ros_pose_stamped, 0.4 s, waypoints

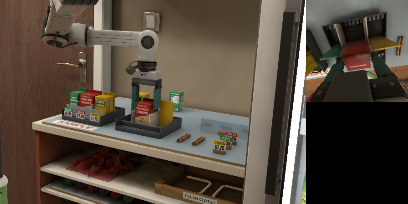R 666 -33 106, 0 0 -100, 0 -100 0, 76. Base. Camera -579 -747 436, 85 47 -22, 49 -87 4
pose: {position: {x: 0.6660, y: -0.0326, z: 0.1061}, orientation: {x: 1.000, y: 0.000, z: 0.002, w: 0.000}}
gripper: {position: 0.0764}
base: {forward: 0.0000, left: 0.0000, turn_left: 0.000}

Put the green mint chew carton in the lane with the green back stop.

pose: {position: {x: 0.6762, y: -0.0312, z: 0.1622}, orientation: {x: 1.000, y: 0.026, z: 0.003, w: 0.001}}
gripper: {position: 0.0584}
base: {forward: 0.0001, left: -0.0002, turn_left: 0.000}
